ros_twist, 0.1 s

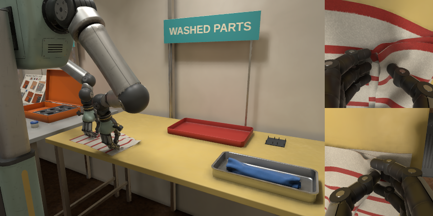R 293 -144 834, 26 0 -97, -97 0 -26, 0, tips 0 -7 145, 23 -3 143, 0 8 149, -23 -4 143. L 383 97 823, 14 1 -99, 99 6 14, 23, tips 0 22 145, 23 -20 146, 0 -19 147, -23 -19 147. Base. Camera -477 -919 1281, 82 52 -24, 53 -85 -2

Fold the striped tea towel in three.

right_twist: {linear: {x: 0.000, y: 0.000, z: 0.000}, angular: {x: 0.00, y: 0.00, z: 0.00}}
right_gripper: {position: 0.000}
right_thumb: {thumb_x: 0.000, thumb_y: 0.000, thumb_z: 0.000}
right_index: {index_x: 0.000, index_y: 0.000, index_z: 0.000}
right_middle: {middle_x: 0.000, middle_y: 0.000, middle_z: 0.000}
right_ring: {ring_x: 0.000, ring_y: 0.000, ring_z: 0.000}
left_twist: {linear: {x: 0.000, y: 0.000, z: 0.000}, angular: {x: 0.00, y: 0.00, z: 0.00}}
left_gripper: {position: 0.014}
left_thumb: {thumb_x: 0.000, thumb_y: -0.013, thumb_z: 0.000}
left_index: {index_x: 0.000, index_y: 0.011, index_z: 0.000}
left_middle: {middle_x: 0.000, middle_y: 0.014, middle_z: 0.000}
left_ring: {ring_x: 0.000, ring_y: 0.014, ring_z: 0.000}
cmd_vel: {linear: {x: 0.000, y: 0.000}, angular: {z: 0.00}}
